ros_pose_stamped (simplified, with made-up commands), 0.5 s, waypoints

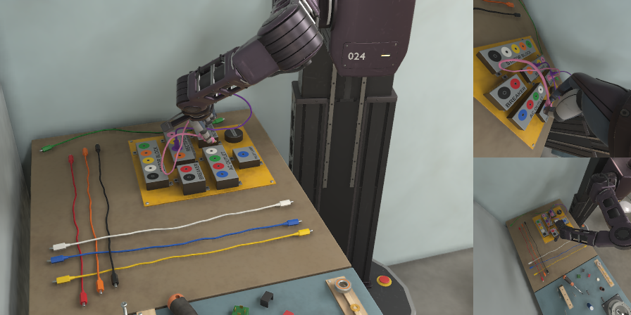R 146 -359 137, -12 34 -93, -95 -31 1, 1, tips 11 30 104, 14 50 105, 6 38 53, -8 36 47, -18 35 43. Base. Camera 1294 -310 829, -84 1 -55, 2 100 -1
pose: {position: {x: 0.1462, y: -0.3588, z: 0.1366}, orientation: {x: -0.794, y: 0.579, z: 0.152, w: 0.104}}
gripper: {position: 0.0014}
thumb: {thumb_x: 0.0113, thumb_y: 0.0299, thumb_z: 0.1042}
index: {index_x: 0.0136, index_y: 0.0500, index_z: 0.1054}
middle: {middle_x: 0.0057, middle_y: 0.0379, middle_z: 0.0527}
ring: {ring_x: -0.0084, ring_y: 0.0363, ring_z: 0.0472}
little: {little_x: -0.0182, little_y: 0.0351, little_z: 0.0425}
base: {forward: 0.0000, left: 0.0000, turn_left: 0.000}

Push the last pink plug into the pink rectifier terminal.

pose: {position: {x: 0.0653, y: -0.3976, z: 0.1540}, orientation: {x: -0.661, y: 0.750, z: -0.016, w: -0.021}}
gripper: {position: 0.0000}
thumb: {thumb_x: 0.0127, thumb_y: 0.0413, thumb_z: 0.1003}
index: {index_x: 0.0151, index_y: 0.0392, index_z: 0.1016}
middle: {middle_x: 0.0057, middle_y: 0.0377, middle_z: 0.0530}
ring: {ring_x: -0.0086, ring_y: 0.0357, ring_z: 0.0472}
little: {little_x: -0.0176, little_y: 0.0343, little_z: 0.0430}
base: {forward: 0.0002, left: 0.0001, turn_left: 0.000}
